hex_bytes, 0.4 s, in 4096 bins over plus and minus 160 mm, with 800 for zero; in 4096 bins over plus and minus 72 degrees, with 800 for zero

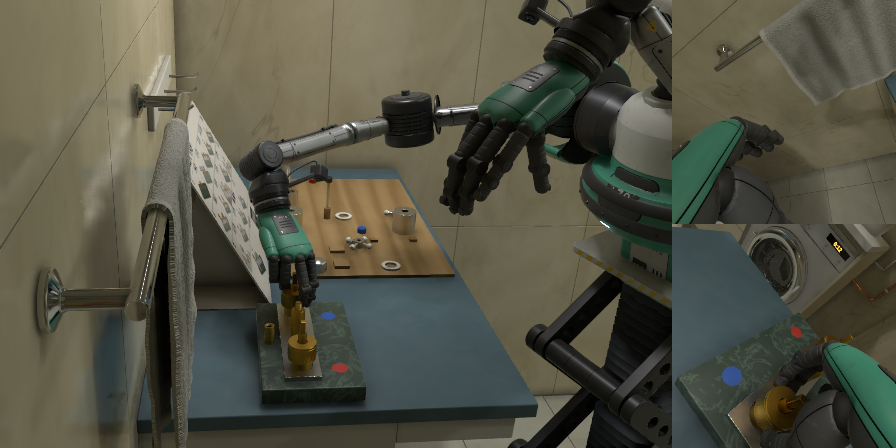R -38 596 1095, 0 100 0, 50 0 -87, 42, tips 15 18 124, 24 75 126, 7 76 125, -10 41 66, -21 39 60. L 182 268 734, 0 100 0, 89 0 45, 96, tips 15 12 123, 21 -106 124, 4 -106 125, -13 -107 122, -28 -104 102. Base. Camera 669, 2 39 92, 100 -5 0

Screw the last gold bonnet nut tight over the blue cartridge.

8087FF7FE806805777C4F8058387F57F57D87F78007EB7F48008008007FD8017F3800800800800800800000800800800800800800800800800800800800800800800800800800
